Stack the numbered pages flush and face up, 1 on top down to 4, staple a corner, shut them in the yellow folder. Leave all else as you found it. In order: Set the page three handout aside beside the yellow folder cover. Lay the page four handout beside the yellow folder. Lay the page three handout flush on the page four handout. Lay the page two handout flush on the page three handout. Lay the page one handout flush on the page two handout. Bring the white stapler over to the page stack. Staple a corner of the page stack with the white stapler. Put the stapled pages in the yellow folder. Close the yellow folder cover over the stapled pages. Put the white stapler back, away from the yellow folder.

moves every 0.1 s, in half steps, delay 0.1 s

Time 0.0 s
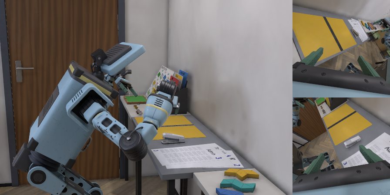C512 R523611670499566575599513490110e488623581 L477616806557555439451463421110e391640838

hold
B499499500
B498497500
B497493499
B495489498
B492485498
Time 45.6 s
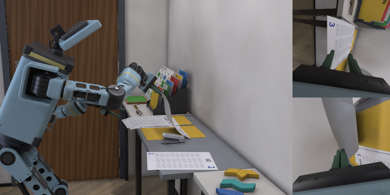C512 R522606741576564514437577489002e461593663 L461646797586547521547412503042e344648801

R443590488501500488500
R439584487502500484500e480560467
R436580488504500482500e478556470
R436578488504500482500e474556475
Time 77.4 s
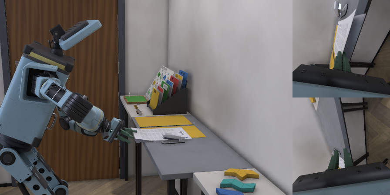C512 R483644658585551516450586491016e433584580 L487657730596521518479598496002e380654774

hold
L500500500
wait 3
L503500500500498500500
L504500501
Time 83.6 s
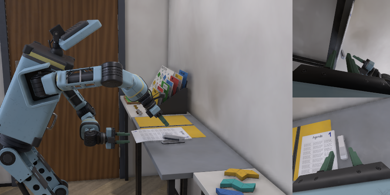C512 R528635698562577515523500403046e462558628 L478661717598504518504400501032e406641780

hold
hold
R504510501
R509524502
R516544505
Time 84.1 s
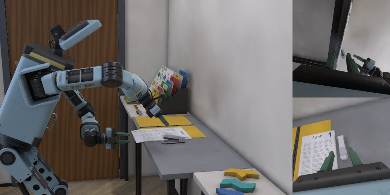C512 R528635698562577515523500403046e462559628 L478660717598503518503400501032e406641780

R525556507
R529558508
R529552508
R525542507
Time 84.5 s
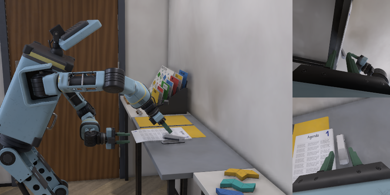C512 R534648699562577515523500403046e464569634 L478661717598504518504400501032e406641780

R523530506
R518520504
R510514503
hold
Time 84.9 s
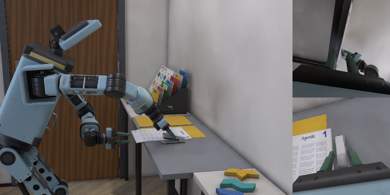C512 R538654700562577515523500403046e465573638 L478661717598504518503400501032e406641780

hold
R500500500500502500460
R501500498500502500460
R500500500500500500460
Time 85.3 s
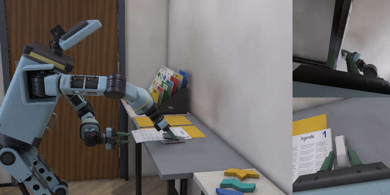C512 R539654701562577515523500403045e465573638 L478660717598504518503400501032e406641780

R500500500500500500470
R500500500
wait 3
R500492500
R498484499
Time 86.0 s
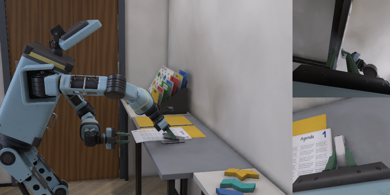C512 R539654701562577514523500403026e465573638 L478661717598504518503400501032e406641780

R498466499501504498500
R495454496500508500500
R489450491500522500500e499462502
R478458485498538499500
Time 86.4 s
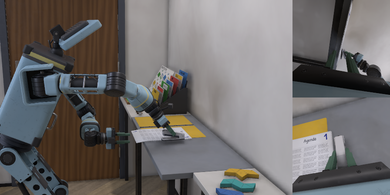C512 R538648700562577513520500402026e465570637 L478661717598504518503400501032e406641780

R472472480498552499500
R467484477500562500500
R464492474499566502500
R460494476497566500500
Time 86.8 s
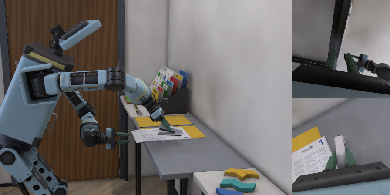C512 R533642696563577490484500401026e465565641 L478661717598503518503400501032e406641780

R459494475498566499500e501504544
R458496472498568499500e499506543
R461498472497568500500e498510542
R460500476499566502500
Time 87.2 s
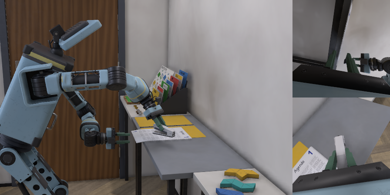C512 R524640690551577461439500421026e465566649 L478661717598504518503400501032e406641780

R462500477500566500500
R462500477498564499500
R466516481497554500500
R473530486500542500500
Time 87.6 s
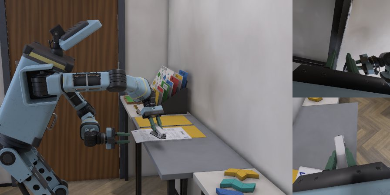C512 R516640685525577441408499460026e464570656 L478660717598504518503400501032e406641780

R482546491500528500500
R491552495500514500500
R497544500e496526515
R500530500e497512510
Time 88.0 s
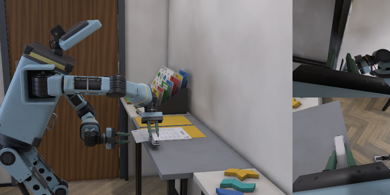C512 R511650683511577437402499482026e464578659 L478661717598504518504400501032e406641780

R500518500500500500500
R500510500
hold
hold
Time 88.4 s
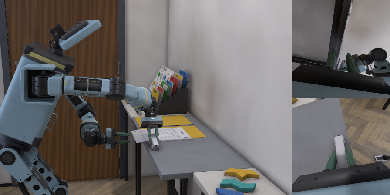C512 R511654683511577437402499482026e463581661 L478661717598504518503400501032e406641780

R500500500500500500520 L504500501
L513500503
L526498505
L538498507
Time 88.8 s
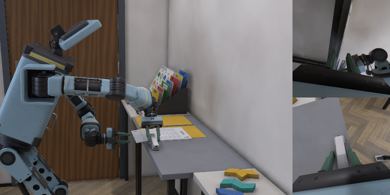C512 R511654683511577437402499482046e463581661 L479661718598504518503400501032e406641780

R499492502 L544496509
R498482506 L541498509
R499468512503500500500 L529498508500498500500
R498460516507500501500 L518498504500498500495
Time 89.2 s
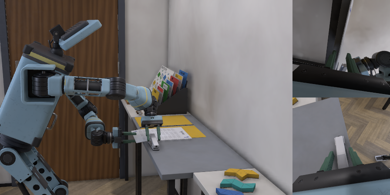C512 R511652684511577437402499482046e464578661 L489660720598503519503400501032e409639779

R496462518518500504500 L507500501
R495474519528500507500
R497484520535502507500 L500500500500500500495
R495494522542502508500
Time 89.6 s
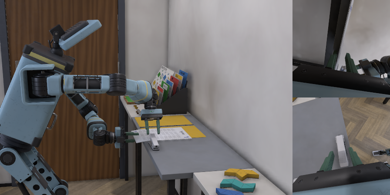C512 R510645687509584447402499482046e464574656 L490660720598503519503400501027e410639779

R496496525547500509500e504492437 L500500500500500500495
R494496523547500509500e500496439 Le506494502
R495494522544500509500 L500500500500500500495
R497494520539500508500
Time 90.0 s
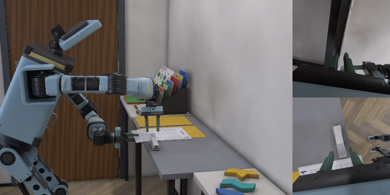C512 R510644693504597477402500482046e465572643 L490660720598503519503400501017e410638779

R496496515528500507500 L500502500500500500497
R498498509518500504500
R499500504 L500500500500500500497
hold
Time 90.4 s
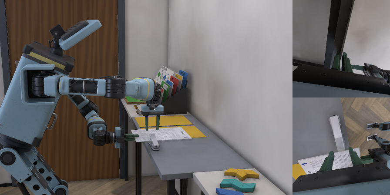C512 R509643696499600499402499482046e465575635 L490660720598503519503400501007e411638779

R500500500
hold
L500500500500500500497
hold
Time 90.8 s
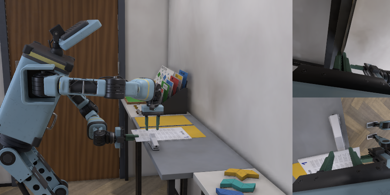C512 R509643696499600500402499482046e464575635 L490660720598503519503400501003e411638779

hold
hold
R500500500500500500460 L500494500499500504505
R500500500500500500460 L503488500499500507500
R500500500500500500460 L513484503498500509500
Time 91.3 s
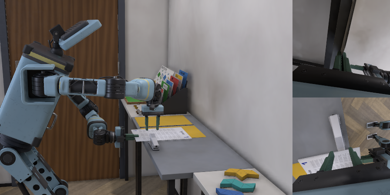C512 R509643696499600499402499482039e464575635 L490659720598505519505400501003e411638779

R500500500500500500468 L522484505499500512500
L535486507498500509500
L544492509499502504500
L548496507
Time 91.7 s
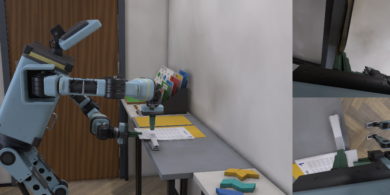C512 R509643696499600499402499482000e464575635 L496656721598512519512401502003e413636781

L546498503
L538500494
R500502500 L527500485
R500506500 L515498474
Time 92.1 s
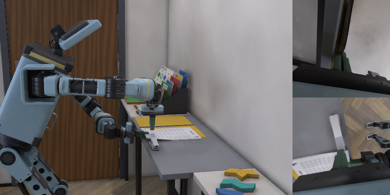C512 R509643696499600499402499482000e464575635 L505656721598512518512401502003e416633778

R500510500 L509498466e512492469
R500510500 L506500467
R500506500 L505500471
L505500478
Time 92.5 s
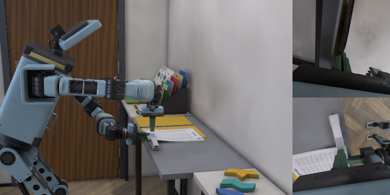C512 R509645696499600499402499482000e464576635 L507656714598512518512401502003e418632771

L503500487
hold
R500502500
L500500500
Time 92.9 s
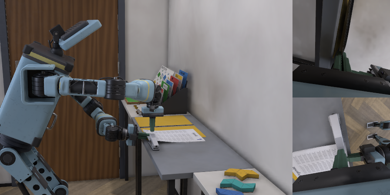C512 R509645696499600499402499482000e465576635 L508656711598512518512401502003e419632768

hold
R500502500
R500514500
R500530500
R499536502
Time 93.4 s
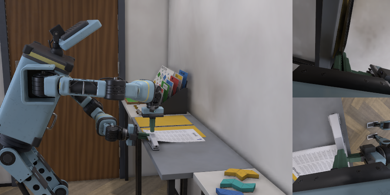C512 R509646696499600499402499482000e464577635 L508656712598512518512401502003e419632768

R499538502
R500544497
R501552496e498520506
R499552494
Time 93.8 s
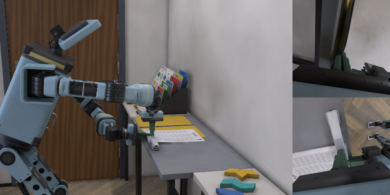C512 R509651697500600500402500482000e464580636 L507655712598512518512401502003e419631768

hold
R501528493
R501506493
R501482493
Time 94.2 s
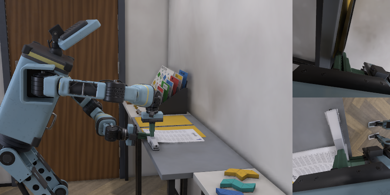C512 R509652697500600500402500482000e464580636 L507656712598512518512401502003e419632768

R499466494
R500464497
R500464500
R502478501
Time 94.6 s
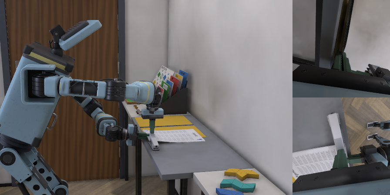C512 R509646696499600499402499482000e465577635 L508656711598512518512401502003e419632768

R500494500
R500500500
hold
hold
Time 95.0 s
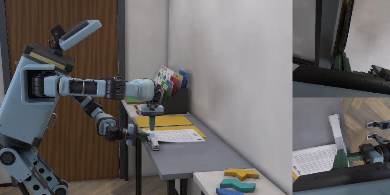C512 R509643696499600499402499482000e464576634 L508656711598512518512401502003e419632768

L498500506
L497502513
L495502526500500503500
L494500536
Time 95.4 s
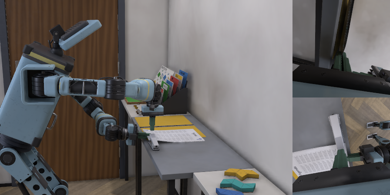C512 R509643696499600499402499482000e464576634 L507656713598512518512401502003e418632769

L497500549499500504500
L502502555499500504500
L506502553499500504500e500492548
L510502546499500504500
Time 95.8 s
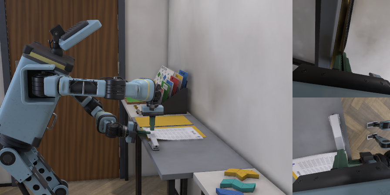C512 R509643696499600499402499482000e464576634 L507656724597516518515401502003e417632782

L508500535
L505500522499500502500
hold
L500500503
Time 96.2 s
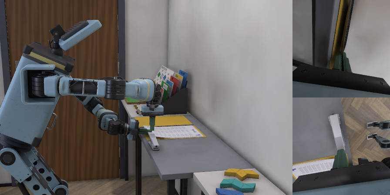C512 R509643696499600499402499482000e464576634 L509656730597517517517402503003e417631786

hold
hold
hold
L500500500500500500513
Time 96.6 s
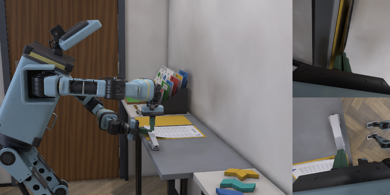C512 R509643696499600499402499482000e464576634 L509656731597518517517402503003e417631786

L500498500
L503494500
L503492500
L500494500
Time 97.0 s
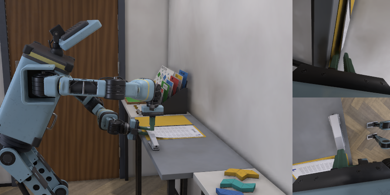C512 R509643696499600499402499482000e465576634 L509655731597518517517402503016e417631786

L497496500
L491498498
L480500497
L462500496
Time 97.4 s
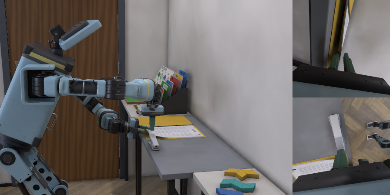C512 R509643696499600499402499482000e464576634 L508654731597517517517402503016e417631787

L450498499499500504495
L449494513499500512500
L457492535496498518497e484494549
L466486560496498525500e488480567
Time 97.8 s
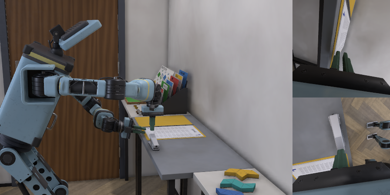C512 R509643696499600499402499482000e464576634 L499653731596522517521402504011e413633791

L475482577495500532497e486470578
L483482586494500536500e484464582
L491484589491500537500e485458577
L504492592493498535500e488454570
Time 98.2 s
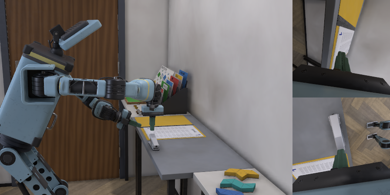C512 R509643696499600499402499482000e464576634 L493650746589543516542410507000e410627807

L518504593495498532500
L532512594495500529500
L541516593495500529500
L542520582495500526500
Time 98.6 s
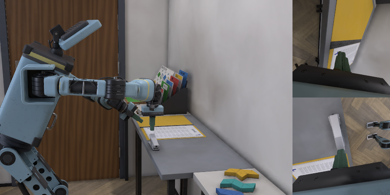C512 R509643696499600499402499482000e464576634 L496650766576563514562423511000e408618820

L542526563494500523500
L532528540498500516500
L521526519498500509500
L509524507499500504500
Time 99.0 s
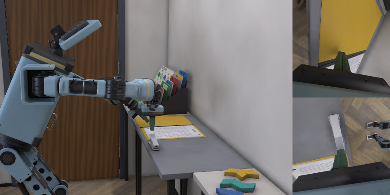C512 R509643696499600499402499482000e464576634 L505656781564576512575435513000e410612822

L503518502
L498514499
L498510499
hold
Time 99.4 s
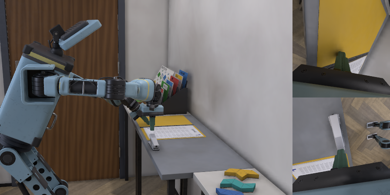C512 R509643696499600499402499482000e464575635 L506658782563576511575436514000e410613822

hold
R501500498497500500540 L497508498
R501500498491500498540 L492508497
R502502497482500496540e503486528 L484508495
R501502496474500495530 L474506495
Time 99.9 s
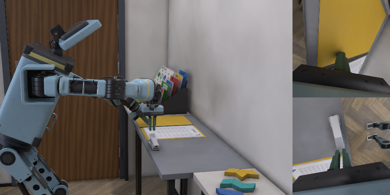C512 R509643696500600497402499482016e465575636 L506658781564576511575435514000e410613822

R502500494469500494500 L464508494
R502502491467500494500 L459506493
R502502491465500493500 L462506493
R503500492465500493500 L467506494
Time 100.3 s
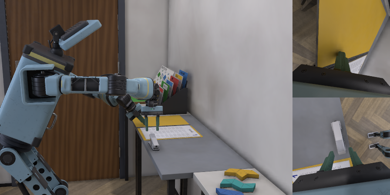C512 R509644694504597475402499482046e465573645 L500658780564576511575435514000e406614825

R502498494465500493500 L474506495e491496508
R502500494465500493500 L482506496
R502500494467498494500 L491502498
R501500496471498495500 L494496501
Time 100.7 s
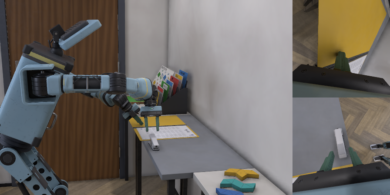C512 R510644693508587451402500482046e464574658 L495658779564576511575435514000e404614826

R501498496478500495500 L493486502500500500500
R500498497487500497500 L491474505501500496500
R500498500494500498500 L474474513504500485500
R500500500 L453478524505500474500
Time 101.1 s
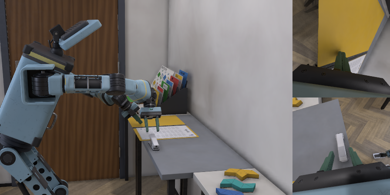C512 R510643692511577437402499482046e462576666 L493655780564576511574435514000e403613828

L432484538507500462500
L418488545509500453500
L420494544508500451500
L428496540507500452530
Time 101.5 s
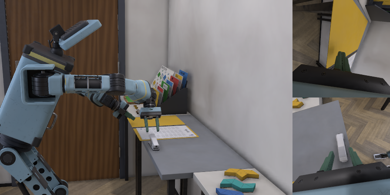C512 R510643692511577437402500482046e462576666 L480652787582556515555417510000e385613837

L445506538507500452500
L460516537510500452500
L477528533509500456500e465522493
L493534528507502462500
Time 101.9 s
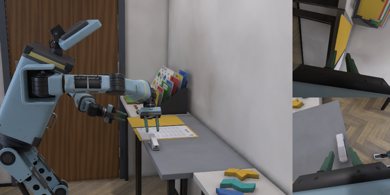C512 R510643692511577437402500482046e462576666 L467654797596519518519402503030e366615841

L502532520505502471500
L507526511504500482500
L506516505
L503506502501500498500
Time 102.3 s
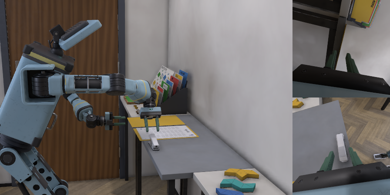C512 R510643692511577437402500482046e462576666 L467659801598501518501400500030e366620838

hold
hold
hold
R502508494 L506500499
R503516487500498500500 L511500499500498500500
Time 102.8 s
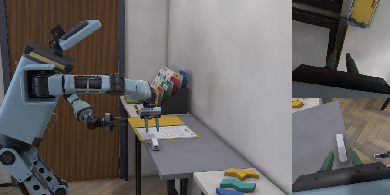C512 R510643692511577437402500482046e462576666 L468660801598500518500400500030e366620837

R503528477e504504485 L520500501500496500500
R505534471500498500500 L526500503500496500500
R507534472 L532500505
R506530477 L533500506
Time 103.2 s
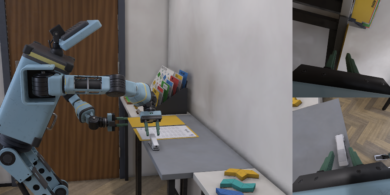C512 R511650687512576437402500481046e463578662 L472660801598500520500400500030e369623835

R504522482 L525500504
R501514488 L513502503
R499506494
L503500500
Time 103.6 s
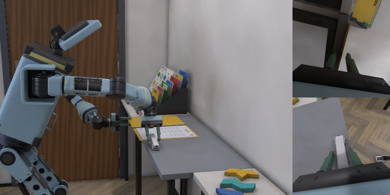C512 R511654683512577437402500481046e463580661 L477660802598500520500400500030e371623835

hold
R500500500500500500460 L500500500500500500495
R500500500500500500460
R500500500500500500460 L499500502500500500495
